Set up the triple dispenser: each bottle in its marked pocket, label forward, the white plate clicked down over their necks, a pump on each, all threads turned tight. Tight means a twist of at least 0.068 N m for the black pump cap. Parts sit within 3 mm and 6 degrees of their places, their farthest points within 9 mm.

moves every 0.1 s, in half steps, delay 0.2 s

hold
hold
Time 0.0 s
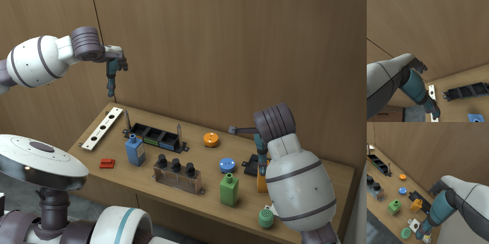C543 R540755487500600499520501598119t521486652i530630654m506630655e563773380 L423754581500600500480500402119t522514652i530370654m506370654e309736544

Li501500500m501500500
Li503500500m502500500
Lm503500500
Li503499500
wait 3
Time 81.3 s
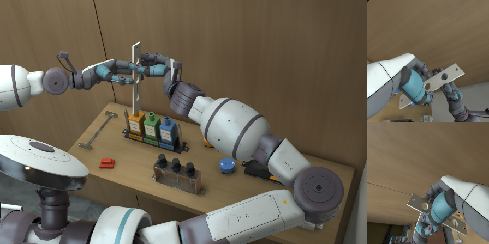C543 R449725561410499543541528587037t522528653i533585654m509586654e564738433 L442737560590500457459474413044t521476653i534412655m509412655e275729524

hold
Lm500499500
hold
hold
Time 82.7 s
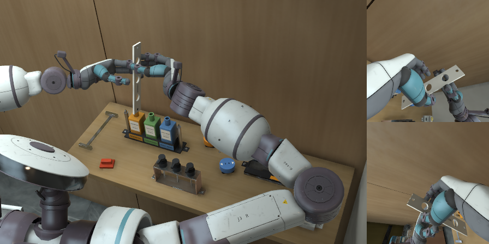C543 R450726561410499543541528587037t522528653i533585654m509586654e564738433 L439737562590500457459474413064t521484653i534400655m509400655e272732523

Re501508502 L437496530504500509500e464518475
L446490526509500520500e476484474
L457490521514500529500
L466488516515502533500
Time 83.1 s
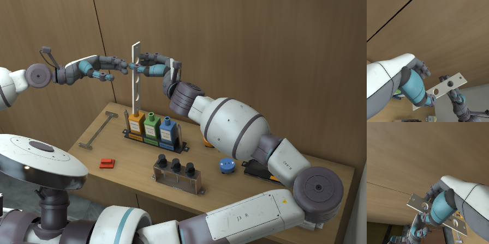C543 R449725562410500543541528587037t522528653i533585654m509586654e564738433 L425737568591504458460474412064t521484653i534400655m509400655e263741518

L469488515516502534500e500468491
L469490515516500534500e505478497
L469490515516500534500e506480499
L471488514516500534500e511482504
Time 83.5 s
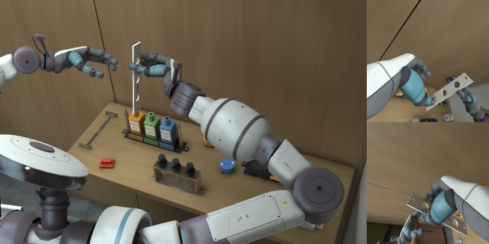C543 R450725561410499543541528587037t522528653i533585654m509586654e564739433 L417736572587528459465475410064t521484653i534400655m509400655e262734514

L473488513516502534500e512486507
L473490513515502533500e514492511
L473490513517502532500e517490512
L472490515518500533500e520490515
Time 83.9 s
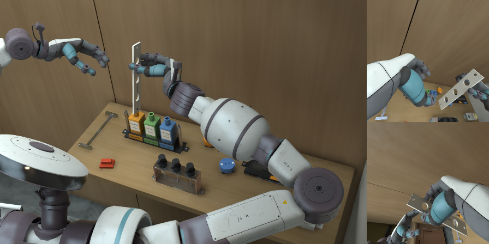C543 R449725561410499543541528587037t522528653i533585654m509586654e564739433 L410735575576553463471478407064t521484653i534400655m509400655e263730515

L473490513516500534500e520490515
L475492512516502534500e523488516
L475492512516502534500e523488516
L475494512515500533500e521484512
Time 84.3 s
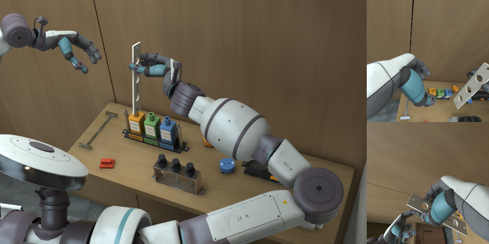C543 R449726561410500543541528587037t522528653i533585654m509586654e564739433 L403734579560574471475483405064t521484653i534400655m509400655e267729518

L475494512515500533500e523480511
L475492512516502534500e525486515
L475492512518502533500e525488515
L475494512518502533500e523484511
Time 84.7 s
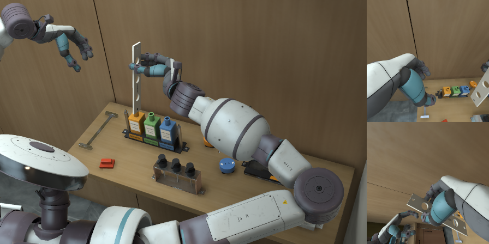C543 R449726561410500543541528587037t522528653i533585654m509586654e564739433 L396733582540589480479488403064t521484653i534400655m509400655e272726520

L476496511515500533500e524488513
L480496509514500529500e522494514
L484498508512502525500
L487498506510502522500
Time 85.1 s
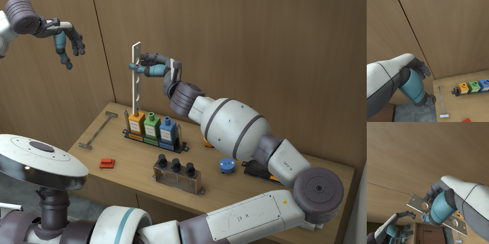C543 R449725561410500543541528587037t522528653i533585654m509586654e564739433 L389731585517598492480495402064t521484653i534400655m509400655e276723523

L489498505507500514500
L493498503504500509500
L496500502503500505500
hold
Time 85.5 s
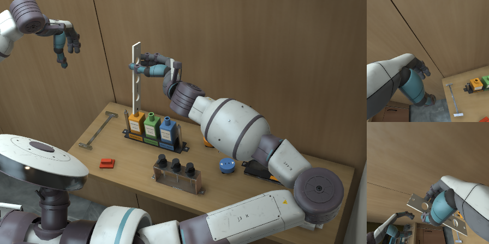C543 R449725561410499543541528587037t522528653i533585654m509586654e564739433 L385731587502600499480499402064t521484653i534400655m509400655e279721524

hold
hold
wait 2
R499502503499500498500
R499506503497500493500
